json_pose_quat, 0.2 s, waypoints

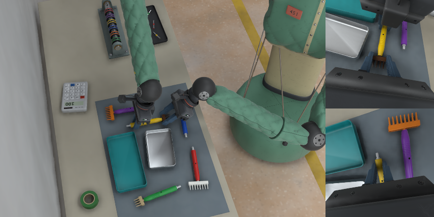R 807 -439 15, 19 -24 -95, -78 -62 0, 17. L 737 -350 17, 45 -57 -68, -78 -62 0, 35. Camera 1620 117 1555, -49 -26 -83, -44 90 -2
{"right": {"position": [0.807, -0.439, 0.015], "rotation": [0.068, 0.890, -0.428, 0.140], "gripper": 0.017}, "left": {"position": [0.737, -0.350, 0.017], "rotation": [0.172, 0.826, -0.400, 0.358], "gripper": 0.035}}

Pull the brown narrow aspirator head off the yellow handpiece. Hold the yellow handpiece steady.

{"right": {"position": [0.807, -0.439, 0.016], "rotation": [0.068, 0.889, -0.431, 0.141], "gripper": 0.000}, "left": {"position": [0.733, -0.347, 0.017], "rotation": [0.174, 0.825, -0.401, 0.358], "gripper": 0.000}}
